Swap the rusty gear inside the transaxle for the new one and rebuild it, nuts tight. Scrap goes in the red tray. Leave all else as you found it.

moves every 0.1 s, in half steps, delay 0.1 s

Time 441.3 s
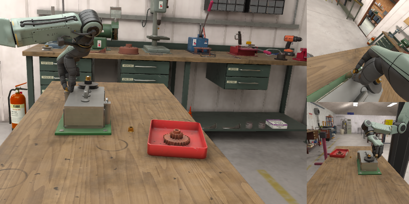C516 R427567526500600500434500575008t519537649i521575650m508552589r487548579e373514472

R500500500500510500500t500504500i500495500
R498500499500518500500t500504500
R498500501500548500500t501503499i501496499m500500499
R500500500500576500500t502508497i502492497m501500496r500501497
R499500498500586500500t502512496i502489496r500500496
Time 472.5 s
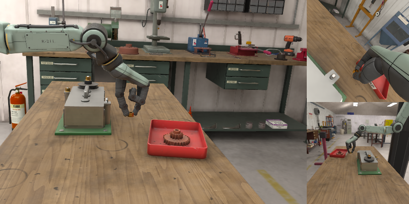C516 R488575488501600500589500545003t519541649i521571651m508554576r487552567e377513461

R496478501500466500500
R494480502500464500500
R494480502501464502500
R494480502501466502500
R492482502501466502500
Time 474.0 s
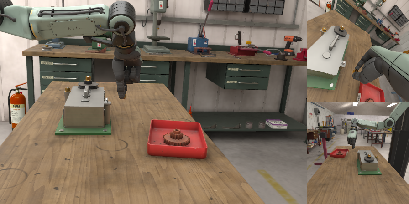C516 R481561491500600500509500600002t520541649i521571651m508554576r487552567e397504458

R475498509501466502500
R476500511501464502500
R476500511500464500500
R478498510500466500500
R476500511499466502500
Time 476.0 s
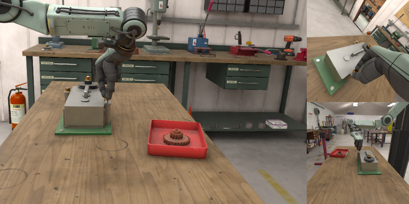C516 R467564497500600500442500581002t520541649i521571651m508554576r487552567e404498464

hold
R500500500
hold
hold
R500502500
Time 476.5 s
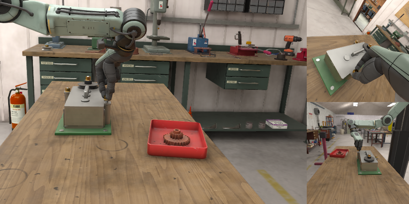C516 R467565497500600500442500581002t520541649i521571651m508554576r487552567e404498465

R500506500
R500508500
R500506500500502500500
R500504500500512500500
R498502499500522500500
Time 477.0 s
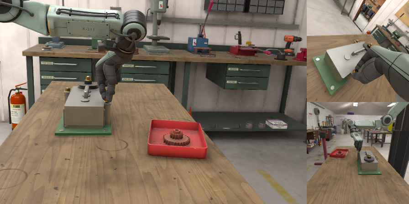C516 R467566497500600500443500582003t520541649i521570651m508554576r487552567e404498465

R498500499500534500500
R500502500500546500500
R498502501500564500500
R498502499500578500500
R498502499500584500500
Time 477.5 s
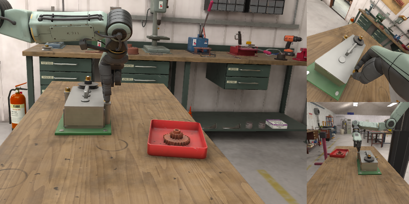C516 R467566497500600500484500599003t520541649i521570650m508554576r487552567e394505461

R498502501499586498500
R498502501499582498500
R498502499501578498500
R498502499501574498500
R498500501499570498500
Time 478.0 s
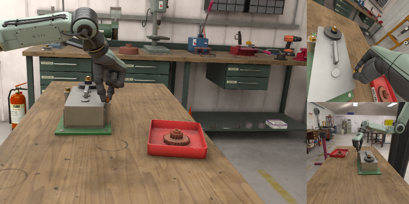C516 R467566497500600500557500582002t519541648i521571651m508554576r487552567e371516460

R498500501500566500500
R498500501500562500500
R498502501499560498500
R498502501498558499500
R498500501498556501500
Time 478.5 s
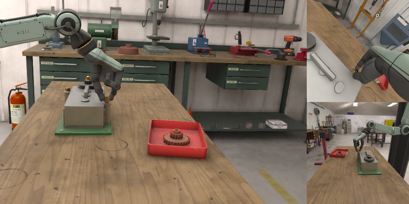C516 R467566497500600500593500536002t519541648i521571651m508554576r487552567e358518461

R498500501500556500500
R498502501500556500500
R498500501498558501500
R498500501498562501500
R498500501498566501500
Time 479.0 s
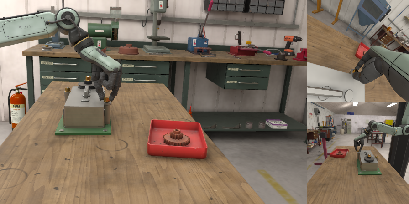C516 R467566497500600500598500483002t520541648i521571651m508554576r487552567e357518464

R498500501498570501500
R498500501498572501500
R498500501498576501500
R498500501498582501500
R498500501501584502500
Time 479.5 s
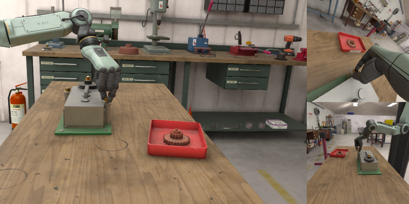C516 R467566496501600500565500424002t520541648i521571651m508554576r487552567e368515472

R499500502501584502500
R501500502499582502500
R500500500499576502500
R498500501501548502500
hold
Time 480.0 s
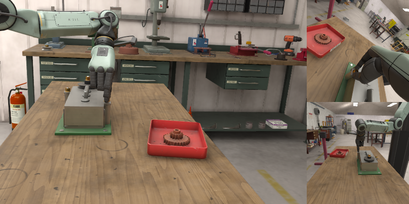C516 R467566497501600500497500400002t520541648i521571651m508554576r487552567e388505484

hold
hold
R500500500500496500500t500506498i501493498
R501502502500490500500t499500500i500501500
R500502500500484500500
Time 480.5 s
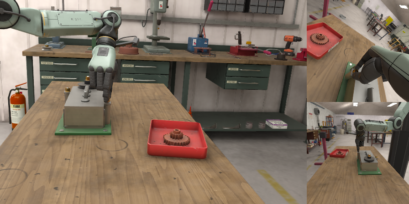C516 R467566496500600500496500400003t521540649i521571651m508554576r487552567e390503485

R498502501500476500500t500499500
R498502501500452500500t500499500i500500499
R500502500500428500500t500499500i500501500
R500500500500418500500t500495500i499504500m500500501r500500501
R500498500501416498500t499494500i499507500m500501504r500498506
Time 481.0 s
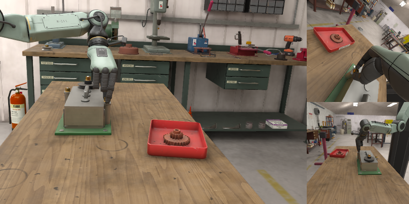C516 R467567497499600500539500408007t520539649i521574651m508554576r487552567e380510480

R500500500501418498500i499506499m500500506r500497508
R499500498499420498500t500498500i500503499m500499509r500497508
R500500500499424498500i500499500r500499506
R500500500502430499500t500501500m500501504r500500504
R500500500502434499500m500500503r500500503
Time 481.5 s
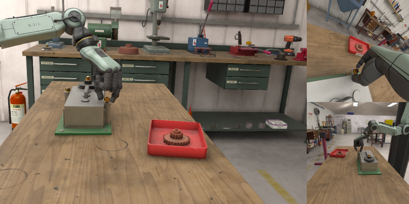C516 R467567497499600499591500460014t520533649i520580650m508553586r487548578e362517468

R500500500501438498500
R500500500502440499500
R501500498502442499500m500500502
R501498498502444499500m500500502
R500500500502446499500
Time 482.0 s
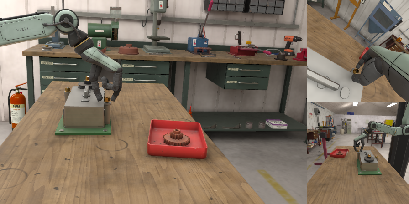C516 R467566497500600499599500516013t520534649i520579650m508553589r487548580e357519462

R500500500502444499500
R499500498500444500500
R502500499500442500500
R502500499501438502500
R500500500501434502500
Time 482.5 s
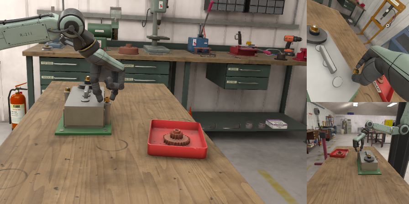C516 R467566497500600499576500565013t520534649i520579650m508553590r487548580e361518460

R500500500501430502500
R500500500501424502500
R501500498500420500500
R502500499500418500500
R500500500499416502500
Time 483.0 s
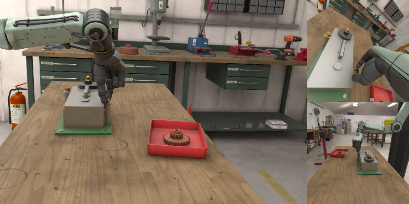C516 R467567497501600500516500599013t520534649i520579650m508553590r487548580e379513460

R500498500499414502500
R500498500499412502500
R500500500499414502500
R498500501499416502500
R498498501498416501500
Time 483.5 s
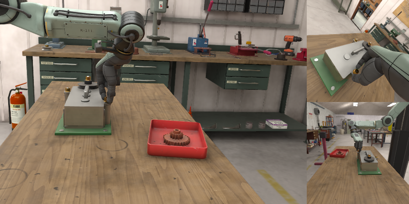C516 R467567497501600501439500579013t520534649i520579650m508553590r487548580e403499464

R498496501498422501500
R498498501496450501500
hold
hold
R499498498
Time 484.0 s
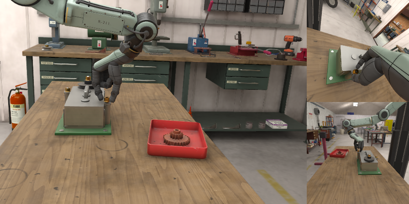C516 R467567497500600500410500544013t520534649i520579650m508553590r487548580e415487472

hold
hold
R502500499500502500500t500504500i501495500
R502500499500504500500t500505500i501494500
R500500500500506500500t500505500i501494500
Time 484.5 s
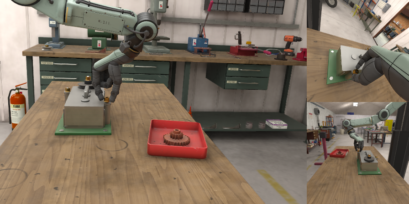C516 R467566497500600500411500545010t520536649i521576651m508553590r487548580e416487472

R498500501500506500500t499505500i500495500
R500500500500510500500t499504500i500496500
R500500500500518500500t500503499i500496499m500500499
R500500500500542500500t501507498i502491497m500500497r500501497
R500500500500566500500t501511496i502488495m500499496r500500496
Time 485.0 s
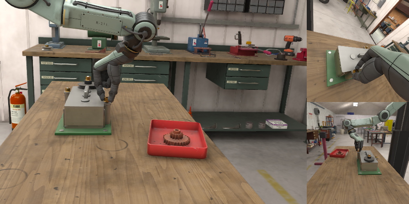C516 R467566497500600499418500557004t519540649i521571651m508553589r487548580e414489470

R499500498502578499500i502488495m500500496
R499500498502580499500t502513496i502487496m500500496r500500497
R500498500502580499500m500500496r500500497
R500498500499582498500m500500496r500500497
R498500501499582498500i502486496m500500496r500500497
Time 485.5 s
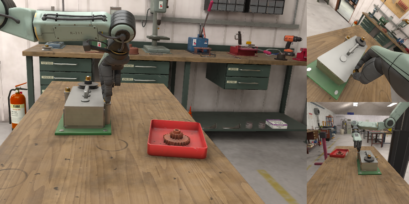C516 R467567497499600500477500597002t519541648i522571650m508553583r487549574e396504462

R498500499499580498500m500500496r500501497
R499500498501578498500
R500500500501576498500m500500497r500501497
R498500501500572500500
R498500501500568500500m500501498r500501498
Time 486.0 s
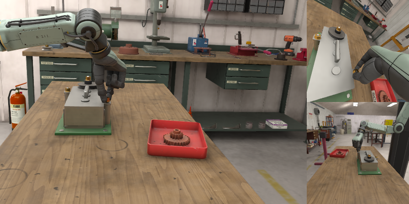C516 R467566497500600500549500587002t519541648i522570651m508553577r487550569e374515460

R498500501498564499500
R498500499498560499500r499502499
R499498498499556498500
R498498501499554498500
R498500501498554499500
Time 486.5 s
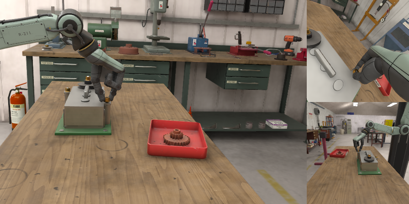C516 R467566497500600501589500546003t519541648i522571651m508554576r486552568e360518461

R500500500498552501500
R498498501498552501500
R498500501498552501500
R498500501498554501500
R498498501498556501500
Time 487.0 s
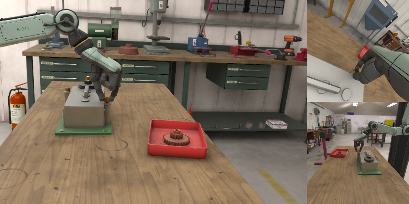C516 R467567497500600501600500497003t519541648i522571651m508554576r486552567e357519462

R498500501498560501500t504512496
R498500501498562501500
R498498501498566501500
R501498502498570501500
R501500502499574502500
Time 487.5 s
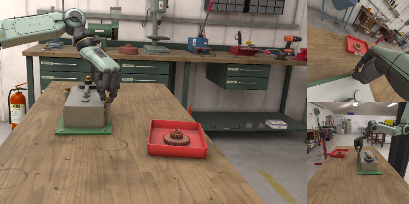C516 R467567496501600501581500441003t521541648i522571651m508554576r486552567e363517468

R501498502499576502500
R501498502499578502500
R501498502499578502500
R501498502499578502500
R501498502499572502500
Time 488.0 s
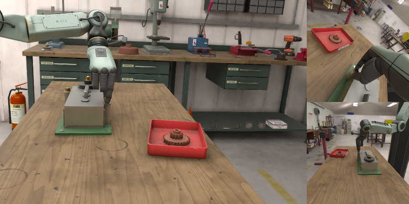C516 R467567496501600500522500402003t521541648i522570651m508554576r486552567e380510480

R501498502499546502500
hold
hold
hold
Rt501512497
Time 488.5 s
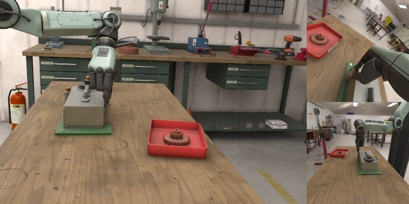C516 R467567496501600499494499400003t521540648i522570651m508554576r486552567e390503485

hold
hold
R501496502
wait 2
R501498502502496499500t501509497i501490496
R500500500502492499500t500503499i500496499
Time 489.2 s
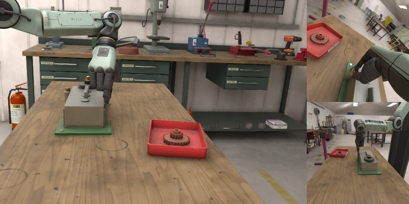C516 R467567497500600499494499400003t520541649i522571651m508554576r486552567e390503485

R500500500500486500500t500499500i501500500
R500498500500476500500i500501500
R500500500500452500500t500499500
R500500500500428500500t500499500i500501500
R498500501500418500500t500497500i500502500
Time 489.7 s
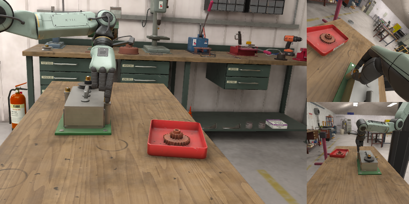C516 R468566497500600500517500401005t520539649i521573651m508554576r486552567e384507482

R498500499500416500500t500494500i499507499m500499503r500498503
R498502499499418498500m500497505r501497507
R498502501501420498500i499504499m500499509r501497508
R500502500502424499500t499500500i499500500m500500505r500499507
R499500498502428499500i500499500m500500504r500500505
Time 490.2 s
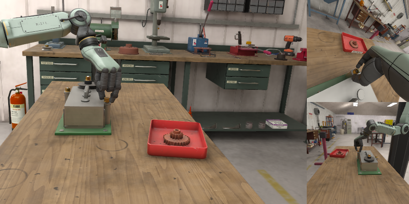C516 R467566497499600500581500441014t520533649i520580650m508551581r487549574e365516470

R499500498501434498500m500500503
R499502498501438498500i500499500r500500502
R500502500502440499500m499500503
R500500500500442500500m499500503
R499500498500444500500
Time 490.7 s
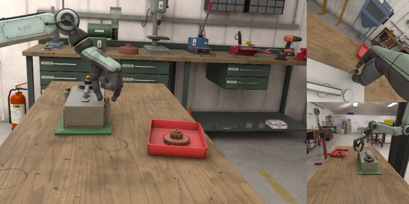C516 R467566497500600500600500500013t519534649i520579650m508552587r486549579e357519463

R499502498502446499500m500501502
R500500500502446499500m500501501
R500500500500444500500
R499500498501440502500
R499500498501438502500
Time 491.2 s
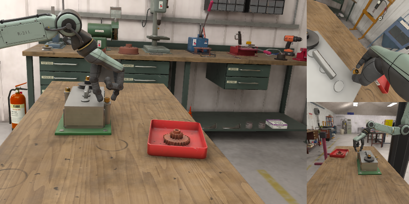C516 R467566497501600500586500551013t519534649i520579650m508552590r486549579e360518461

R500500500500434500500
R500500500500430500500
R502500499501426502500
R502500499501422502500
R500500500499416502500
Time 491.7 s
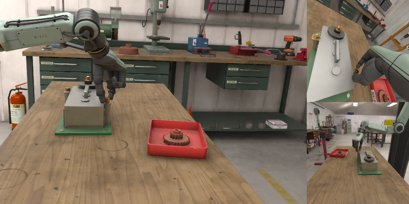C516 R467567497501600500538500592013t519534649i520579650m508552590r486549579e375514460

R499500498499414502500
R500500500499414502500
R500500500499414502500
R500498500499414502500
R498498501499414502500
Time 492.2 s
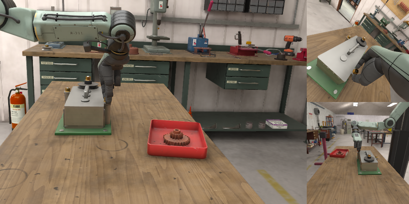C516 R468567497501600500460500592013t519534649i520579650m508552590r486549579e399502462

R498498501498416501500
R498498501498422501500
R498498501498452501500
hold
R498500499498498501500
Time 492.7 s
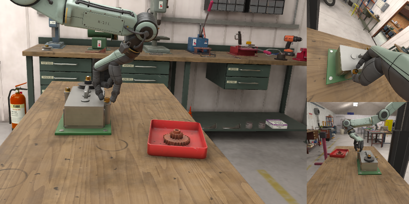C516 R468566497500600501411500545013t519534649i520579650m508552590r486549579e416487471

hold
Rt500501500i500498500
R500500500498502501500t500505500i500495500
R500500500498504501500
R500500500500506500500t500504500i501495500
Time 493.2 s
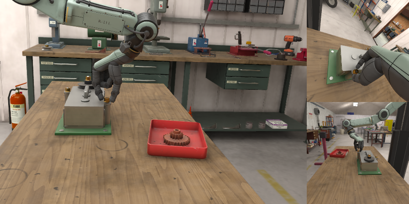C516 R467566497500600500411500545010t519535649i520577650m508552590r486549579e416486471

R500500500500506500500t500504500i501495500
R500500500500510500500t500504500i501495500
R500500500500518500500t500501499i500498499
R500502500500542500500t501505498i501494498m500500498r500500499
R500502500500566500500t501510497i501489496m500499496r500500496
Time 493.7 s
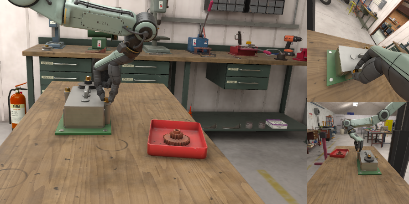C516 R467566497500600500415500553004t519540649i521572651m508552590r486549579e414488470

R499500498502578499500t502512497i502488496
R498500499501580498500m500500496r500500496
R498500499499580498500i502488496m500500496r500500497
R499500498500582500500m500500496r500500497
R498500501502582499500m500500496r500501497
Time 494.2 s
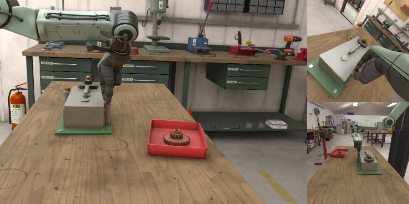C516 R467567497500600499470501595002t519541648i522571650m508552584r486549574e396504462

R498500499501580498500
R498500499499578498500m500500496r500501497
R498500501500576500500
R498500501499572498500m500501497r500501497
R498500501499568498500
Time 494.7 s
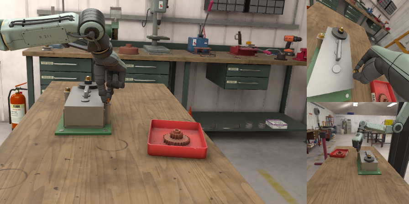C516 R467567497499600500543500590002t519541648i522571650m508552578r486550570e374515460

R498500501499564498500
R498500501499560498500m500501498r500501499
R500498500498556499500
R500498500498554499500
R498500501499554498500
